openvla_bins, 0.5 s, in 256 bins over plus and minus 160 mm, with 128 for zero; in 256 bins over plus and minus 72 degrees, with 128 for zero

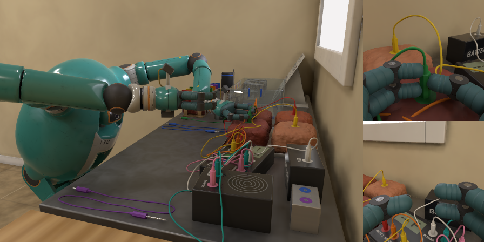R 82 -55 735, 99 -1 10, 10 21 -97, 22, tips 0 -20 129, 12 19 131, -12 19 131. L 230 -15 990, 67 25 -70, -74 23 -63, 3, tips 0 12 129, 12 -8 131, -12 -8 131. Base. Camera 346, -1 -97 -26

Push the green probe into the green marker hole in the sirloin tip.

128 128 128 128 128 128 45 128 128 128 128 128 128 128 128 128 128 113 122 126 129 127 0 128 127 128 128 128 128 128 128 128 128 128 128
